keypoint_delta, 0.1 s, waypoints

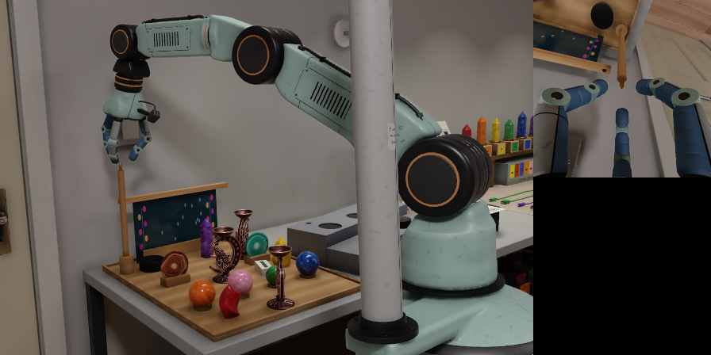R -333 179 1306, -21 97 15, -90 -13 -42, 40, tips 0 -28 147, 24 14 147, -24 14 147. Base. Camera 469, 0 18 98, 100 2 0

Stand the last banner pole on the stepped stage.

R501519500496499498504500501i499499500m501499500 B501500500
